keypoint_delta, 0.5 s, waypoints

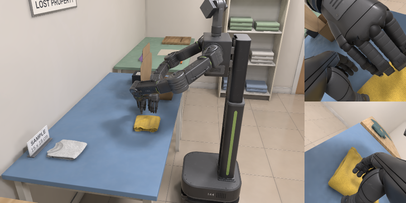R 15 755 1488, -1 99 -11, -18 -11 -98, 49, tips 12 8 104, 17 70 105, 3 70 105, -11 71 102, -23 73 91. L -69 762 1492, -2 99 -10, -18 -10 -98, 49, tips 12 -9 105, 17 -70 106, 3 -71 105, -10 -71 102, -23 -73 92. Base. Camera 821, 0 42 91, 100 1 0

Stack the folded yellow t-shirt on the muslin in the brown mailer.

R498514488496500502495497494t500500500i500500500m500501500r500500500l500501500 L500506498500501504499500495t500500500i500500500m500500500r500500500l500499500 B500500500
